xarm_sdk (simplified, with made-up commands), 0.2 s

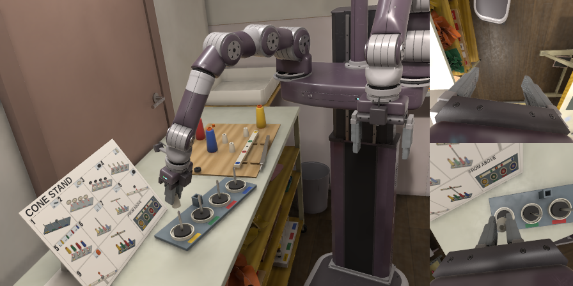R 555 -382 152, -3 -34 -94, -100 7 0, 22. L 458 181 346, 0 0 -100, 0 100 0, 94. Base. Camera 1331 353 795, -74 -53 -42, -52 84 -13
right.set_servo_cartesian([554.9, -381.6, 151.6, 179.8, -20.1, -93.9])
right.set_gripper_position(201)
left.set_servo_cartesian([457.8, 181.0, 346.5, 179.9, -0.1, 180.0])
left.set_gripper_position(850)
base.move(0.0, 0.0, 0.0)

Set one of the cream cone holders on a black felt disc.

right.set_servo_cartesian([553.6, -381.1, 143.9, 179.8, -20.1, -93.9])
right.set_gripper_position(157)
left.set_servo_cartesian([457.9, 180.9, 346.4, 180.0, -0.1, 180.0])
base.move(0.1, 0.0, 0.0)
